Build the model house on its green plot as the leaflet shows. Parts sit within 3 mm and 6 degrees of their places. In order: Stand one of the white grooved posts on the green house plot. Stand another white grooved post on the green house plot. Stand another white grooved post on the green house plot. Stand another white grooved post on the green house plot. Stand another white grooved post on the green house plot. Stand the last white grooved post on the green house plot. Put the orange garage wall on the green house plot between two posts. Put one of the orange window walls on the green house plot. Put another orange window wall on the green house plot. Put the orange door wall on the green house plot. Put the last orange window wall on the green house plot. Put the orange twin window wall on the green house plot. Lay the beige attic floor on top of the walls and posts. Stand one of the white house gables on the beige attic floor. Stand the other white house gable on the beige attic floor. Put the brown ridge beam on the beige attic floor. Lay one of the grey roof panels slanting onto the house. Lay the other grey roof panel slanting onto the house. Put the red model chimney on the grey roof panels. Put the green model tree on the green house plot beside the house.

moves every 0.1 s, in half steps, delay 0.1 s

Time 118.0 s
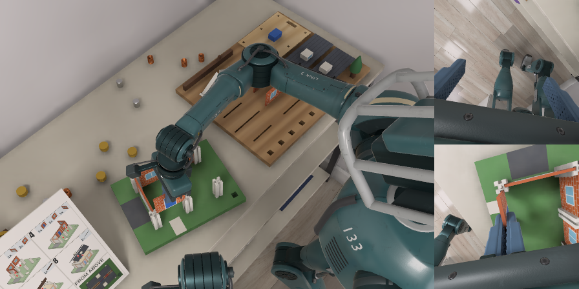C557 R471746372486599491451501587003e524699435 L494716301500600500518500598110e506680229

hold
hold
hold
R500512500
R500524500
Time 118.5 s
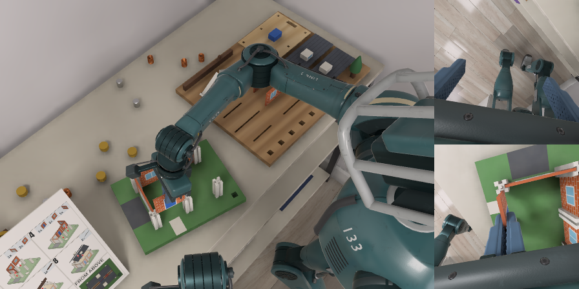C557 R471746371486599491451501587003e524699435 L494717300500600500518500598110e506680229

R500540500
R500548500
R500554500
R500550500
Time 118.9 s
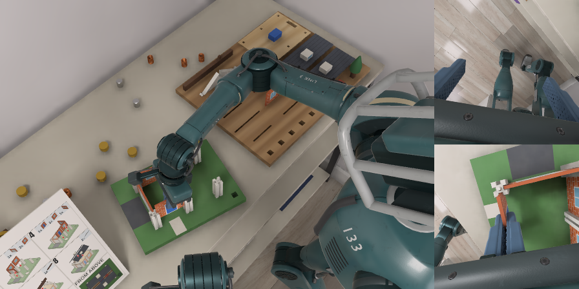C557 R471755371486599491451501587003e525703435 L494717301500600500518500598110e506680229

R500540500
R500526500
R500512500
R500504500500498500515
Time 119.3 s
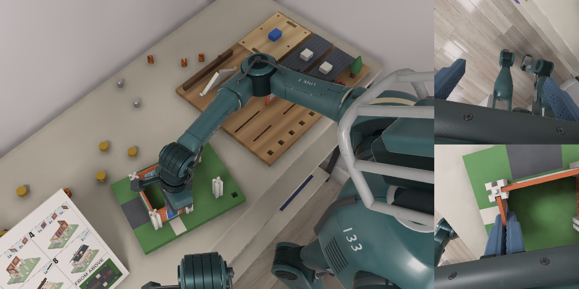C557 R471763371486599491451501587003e525707435 L494717301500600500518500598110e506680229

hold
R500500500500500500500
hold
R500498500
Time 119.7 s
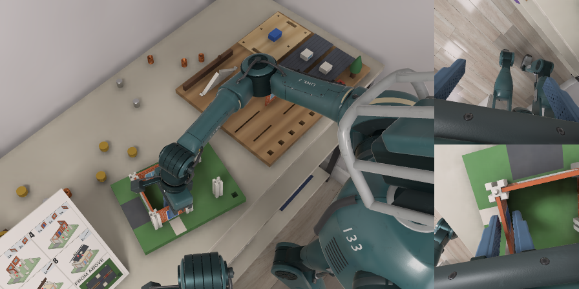C557 R471763371486599491451501587018e525707435 L494717301500600500518500598110e506680229

R500482500
R502462502
R507436513
R517420531500498500503
